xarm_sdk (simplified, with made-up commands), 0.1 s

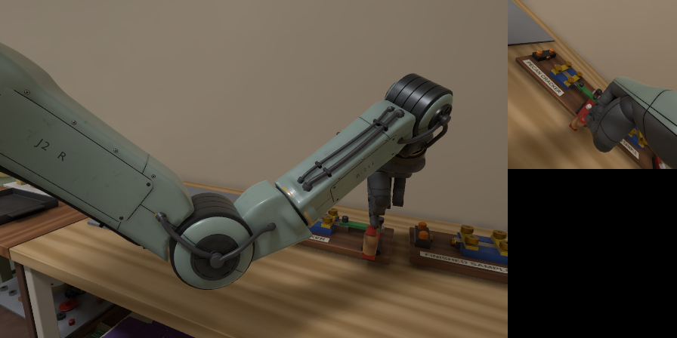R 599 -403 117, 0 0 -100, 98 17 0, 0, tips 27 53 96, 23 57 149, 8 52 90, -14 48 80. Base. Camera -17 -432 362, 87 43 -24, 44 -90 0
arm.set_servo_cartesian([599.3, -402.7, 116.8, 179.9, -0.1, 100.0])
arm.set_gripper_position(0)
arm.move_thumb(27.4, 52.7, 96.5)
arm.move_index(23.2, 56.9, 148.8)
arm.move_middle(7.9, 52.3, 89.6)
arm.move_ring(-13.6, 48.2, 80.0)
base.move(0.0, 0.0, 0.0)

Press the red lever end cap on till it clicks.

arm.set_servo_cartesian([598.9, -402.8, 108.4, 180.0, -0.1, 100.0])
arm.move_thumb(27.5, 52.6, 96.8)
arm.move_index(22.7, 58.1, 149.4)
arm.move_middle(7.8, 52.1, 89.7)
arm.move_ring(-13.6, 48.2, 79.9)
